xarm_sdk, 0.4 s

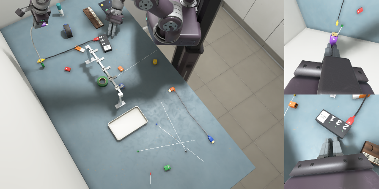R 347 -25 23, 24 60 -76, 93 -37 0, 14. L 668 158 325, 40 -3 -92, -43 88 -21, 6. Base. Camera 239 924 1292, -5 -39 -92, -100 2 5
right.set_servo_cartesian([347.5, -25.3, 22.7, -179.7, -40.4, 68.0])
right.set_gripper_position(131)
left.set_servo_cartesian([668.3, 158.4, 325.1, -166.9, 19.8, -149.7])
left.set_gripper_position(57)
base.move(0.0, 0.0, 0.0)

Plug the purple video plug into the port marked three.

right.set_servo_cartesian([347.4, -25.4, 22.8, -179.9, -40.4, 68.1])
left.set_servo_cartesian([666.1, 159.0, 325.1, -166.9, 19.8, -149.6])
left.set_gripper_position(0)
base.move(-0.3, 0.1, 0.0)
